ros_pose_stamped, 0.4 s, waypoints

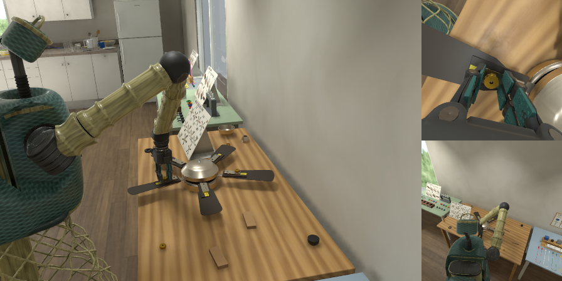R 575 -19 857, 0 0 -100, 100 -5 0, 35. Base. Camera -87 -1488 1708, 50 78 -39, 83 -55 -4
pose: {position: {x: 0.5755, y: -0.0186, z: 0.8574}, orientation: {x: -0.726, y: -0.688, z: 0.000, w: 0.002}}
gripper: {position: 0.0354}
base: {forward: 0.0000, left: 0.0000, turn_left: 0.000}

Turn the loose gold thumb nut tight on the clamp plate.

pose: {position: {x: 0.5751, y: -0.0189, z: 0.8573}, orientation: {x: -0.498, y: -0.867, z: -0.002, w: 0.003}}
gripper: {position: 0.0154}
